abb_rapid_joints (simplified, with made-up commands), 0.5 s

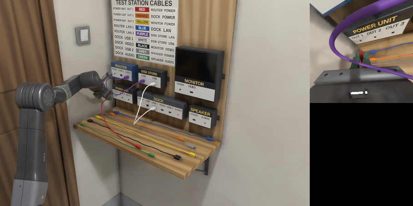R joints -31 31 60 -12 43 43, 709 285 908, 70 26 -67, 4 -94 -33, 11. Torso joints 125. Base. Camera -201 -777 1426, 72 58 -37, 63 -78 0
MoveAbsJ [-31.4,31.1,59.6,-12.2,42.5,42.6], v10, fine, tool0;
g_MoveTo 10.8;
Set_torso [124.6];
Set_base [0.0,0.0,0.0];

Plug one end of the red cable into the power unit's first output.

MoveAbsJ [-30.6,33.1,56.3,-11.8,43.5,43.1], v40, fine, tool0;
g_MoveTo 0.0;
Set_base [0.2,0.0,0.0];
